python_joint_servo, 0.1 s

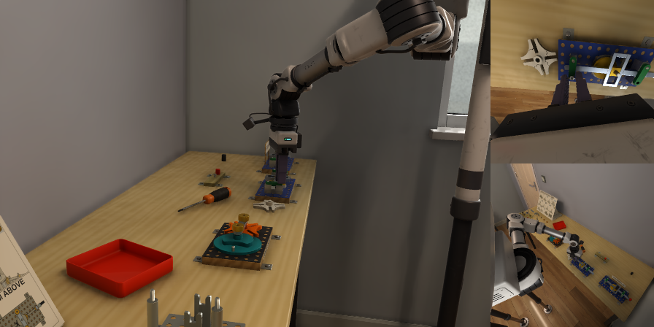R joints -94 96 115 127 102 67 -70, 537 205 57, -1 1 -100, 58 -82 -1, 15. Torso joints 614. Base. Camera 108 1233 350, 45 -87 -23, -89 -46 3
arm.servo_j([-1.635, 1.668, 2.008, 2.222, 1.772, 1.176, -1.224])
arm.gripper.move(0.015)
torso.move(0.614)
base.move(0.000, 0.000, 0.000)

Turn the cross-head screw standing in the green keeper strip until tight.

arm.servo_j([-1.658, 1.623, 1.977, 2.224, 1.789, 1.227, -1.714])
torso.move(0.613)
